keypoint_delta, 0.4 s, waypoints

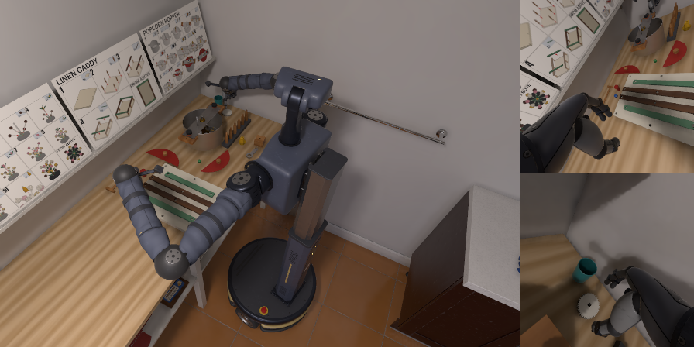R -119 1149 1567, 0 100 1, 10 -1 99, 73, tips 15 3 124, 24 90 126, 7 91 126, -10 40 66, -22 39 60. L -391 967 749, 0 100 0, 39 0 -92, 41, tips 16 -19 124, 24 -75 125, 6 -75 125, -10 -41 66, -21 -39 60. Base. Camera 2090, 5 75 66, 100 -7 0

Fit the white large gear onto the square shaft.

R498560506502501501503500501t500500500i500500500m500500500r500501499l500501500 L500500500502500495499500504t500500500i499499499m500500500r500500499l501500499 B500500500
